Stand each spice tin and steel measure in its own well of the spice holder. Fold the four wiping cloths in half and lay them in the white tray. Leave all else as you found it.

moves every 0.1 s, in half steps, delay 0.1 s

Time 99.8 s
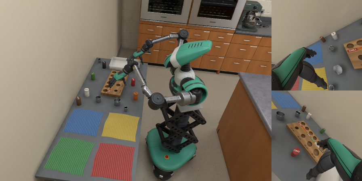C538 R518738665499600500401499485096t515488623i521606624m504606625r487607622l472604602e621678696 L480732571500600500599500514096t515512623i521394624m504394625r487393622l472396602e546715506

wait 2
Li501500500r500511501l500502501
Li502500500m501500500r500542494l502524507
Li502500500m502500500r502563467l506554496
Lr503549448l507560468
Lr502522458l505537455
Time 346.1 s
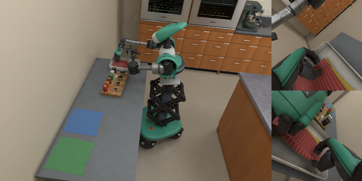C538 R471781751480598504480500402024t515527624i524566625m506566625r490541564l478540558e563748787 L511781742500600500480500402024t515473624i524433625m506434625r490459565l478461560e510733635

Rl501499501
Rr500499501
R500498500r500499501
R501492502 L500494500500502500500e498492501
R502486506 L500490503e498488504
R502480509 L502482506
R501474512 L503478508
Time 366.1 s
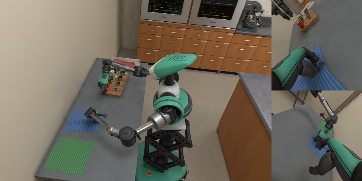C538 R454750576495600499487499401070t515505624i524589625m506589625r490540566l479539560e522741633 L441787524495600500489499401000t515458622i523442625m506444624r490457556l478458551e500734447

Li499508497
Lt502490496i499509497m500505498
L500504497
R499504496 L502494496499500498500
R498508494500498500500 L508484497
R498510491 L519474498502500499500
R499510488 L530472497t502489496
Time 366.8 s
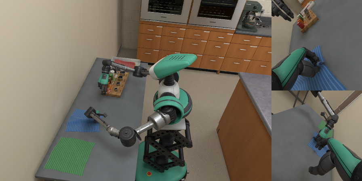C538 R453751576495600499488498401070t515505624i524589625m506589625r490540566l479539560e522741633 L441786524496600499489499401000t514458622i524443625m506445624r490457556l478458551e500734446

R499510486 L540474497
R500510483 L543480498
R498510481 L546488495
R496510478 L548494494m500506498
R496510478 L549496496
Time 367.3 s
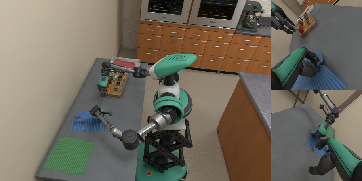C538 R453753572495600499488499401070t515505624i524589625m506589625r490540566l479539560e521742631 L451781523496600500489499401000t514458622i524443625m506445624r490457556l478458551e504732438

R498510477 L549496496e520490473
R496510475 L549496496
R496510471 L546496495i499508498
R496512465 L544498495
R494512459 L542500496
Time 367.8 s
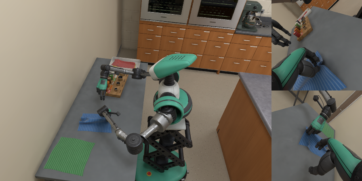C538 R452756565495600499488499401070t515505624i524589625m506589625r490540566l479539560e519743627 L464780522496600500489499401000t514458623i524444625m507445624r490457556l478458551e510730431

R493512458 L540500497t502488495m499506497
R492512453 L539500496i498507497
R494514452 L539498496
R494514452 L539498496
R494512452 L538500497
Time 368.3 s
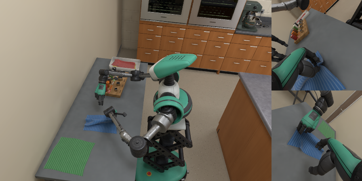C538 R450760553495600499488499401070t515505624i524589625m506589625r490540566l479539560e516744620 L475779520496600500489499401000t514459622i524445625m506445624r490457556l478458551e515730426

R494512455 L535500496
R494514455 L530500497
R492514453 L526498498
R492514453 L523498498
R491514454 L520500497
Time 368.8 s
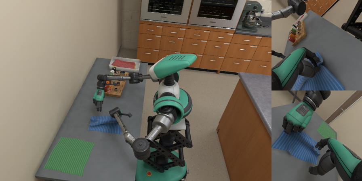C538 R448764541495600499488499401070t515505624i524589625m506589625r490540566l479539560e512745612 L484779519496600500489499401000t514458622i524445625m506445624r490457556l478458551e520729422

R492514453 L519500498
R492512456 L519500498
R493512460 L519500498
R495510466 L514500499
R496508475 L512498499
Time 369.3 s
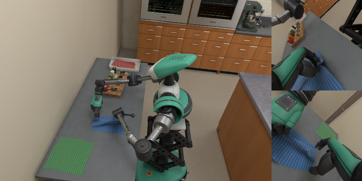C538 R445767529495600499488499401070t515505624i524589625m506589625r490540566l479539560e510744603 L489780519496600500489499401000t514458622i524445625m506445624r490457556l478458551e522728420

R498504484501500502500 L507498500
R498500491
hold
hold
hold
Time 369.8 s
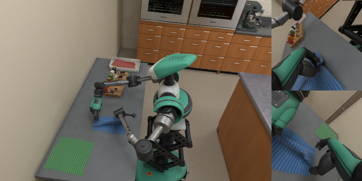C538 R444768525494600500488499401070t515505624i524589625m506589625r490540566l479539560e509744600 L490779519496600500489499401000t514458622i524445625m506445624r490457556l478458551e523728420

R500500500 L497498500
R497502500 L494498499
R492502499 L491496502
R489500498 L488496501e492494503
R489500498 L488496501
R489502498 L488494501
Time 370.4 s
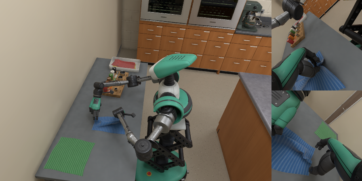C538 R443769525494600500488499401070t515505624i524589625m506589625r490540566l479539560e508743599 L488779519496600500489499401000t514458622i524445625m506445624r490457556l478458551e522728420

R489502498 L487494502
R489502498 L487496502
R489502498 L488496501
R489500498 L488494501
R490500497 L488494501501500502500
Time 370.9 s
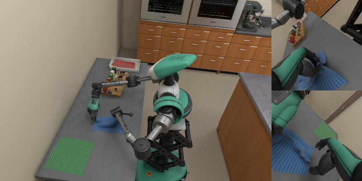C538 R440770524495600500488499401070t515505624i524589625m506589625r490540566l479539560e507742596 L485778519496600500489499401000t514458622i524445625m506445624r490457556l478458551e520727421

R492500499 L488496501
R494502499 L493498500
R494500499 L496498501
R497500500499500498500
hold
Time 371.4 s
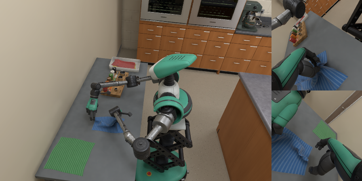C538 R438770524495600500488499401070t515505624i524589625m506589625r490540566l479539560e507741594 L483777519496600500489500401000t514458622i524445625m506445624r490457556l478458551e519728422

hold
hold
R503498500 L503498500
L507498500
R504500499501500502500 L512500499
R506500498 L514500499
